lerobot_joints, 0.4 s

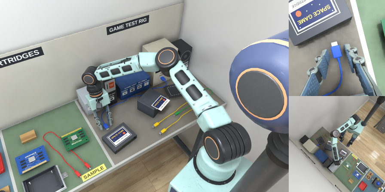R joints 24 79 62 72 -57 77 -129, 562 93 24, -26 5 -96, 23 97 -1, 38. Torso joints 437. Base. Camera -37 451 965, 46 -50 -73, -71 -70 3
{"j1.pos": 23.8, "j2.pos": 78.7, "j3.pos": 61.9, "j4.pos": 72.5, "j5.pos": -56.8, "j6.pos": 77.2, "j7.pos": -128.8, "grip.pos": 27, "t1.pos": 436.9, "forward.pos": 0.0, "left.pos": 0.0, "turn_left.pos": 0.0}

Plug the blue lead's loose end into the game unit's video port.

{"j1.pos": 23.8, "j2.pos": 78.6, "j3.pos": 61.9, "j4.pos": 72.5, "j5.pos": -56.8, "j6.pos": 77.2, "j7.pos": -128.7, "grip.pos": 0, "t1.pos": 436.9, "forward.pos": 0.0, "left.pos": 0.0, "turn_left.pos": 0.0}
